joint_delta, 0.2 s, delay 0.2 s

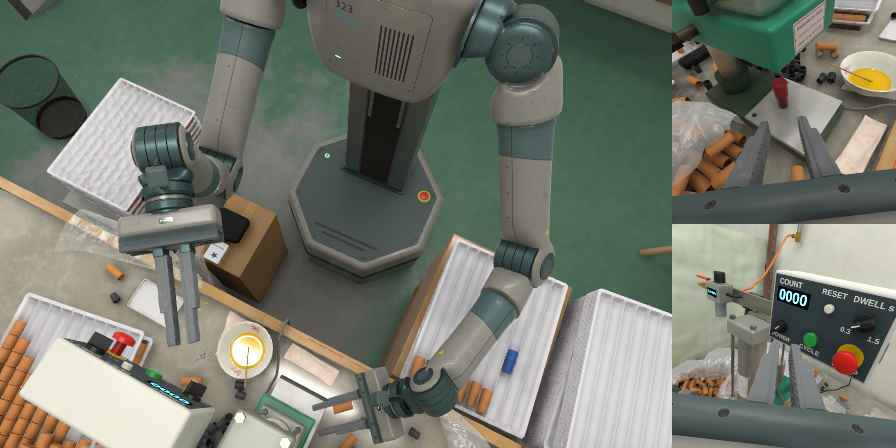R joints 45 -1 -12 122 -153 84 1, 714 -21 499, 81 56 -18, 57 -82 0, 14. L joints 30 29 -24 84 -112 56 142, 747 191 82, 52 -62 -59, -76 -65 0, 38. Torso joints 745. Base. Camera 699 189 1136, -31 -14 -94, -42 91 1

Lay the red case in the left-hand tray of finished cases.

R500500500501500501500500 L554433471411466481489500 B500500500
